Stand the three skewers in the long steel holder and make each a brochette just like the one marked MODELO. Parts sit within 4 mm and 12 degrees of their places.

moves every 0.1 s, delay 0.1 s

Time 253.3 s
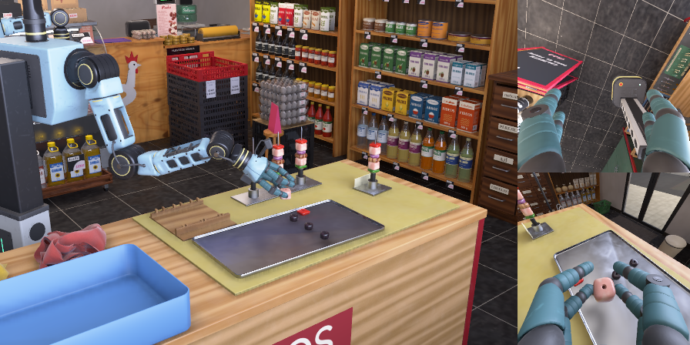C520 R521653652584554494493499400025t519479631i519520631m481522632r481478632e405647675 L312613832500600500584500446112t519566631i519434631m481434631r481566631e244570797

R479461546500523500500m500496499e496499562
R479462546500523500500r500504499e498493561
R479463546500523500500e499489559
R479463547500523500500e500484557
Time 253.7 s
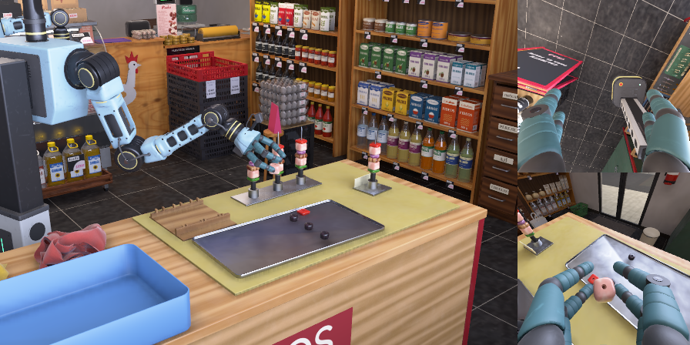C520 R513640667579554471466499406025t519479631i519521631m481522631r481478631e403646696 L312613832500600500584500446112t519566631i519434631m481434631r481566631e244570797

R479464549500523500500e500481553
R478465551500522500500m500495498e500479549
R478466551500521499500r500505498e500479543
R479470548500518499500e500480535
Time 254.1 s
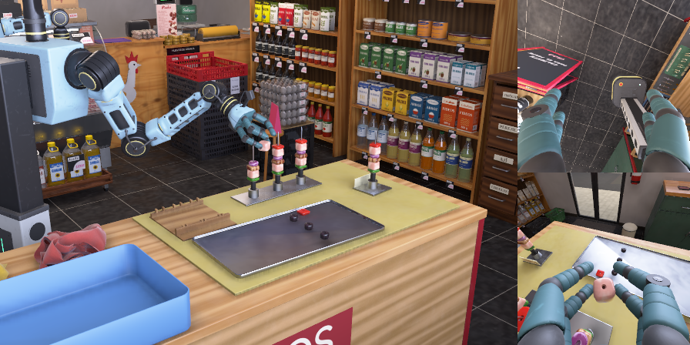C520 R505628684569554451443500418025t519479631i519521631m481522631r481478631e403639713 L312613832500600500584500446112t519566631i519434631m481434631r481566631e244570797

R481477543500515500500m500495499
R486488533500510500500r500505499
R490498522500506500500
R495502512500503500500
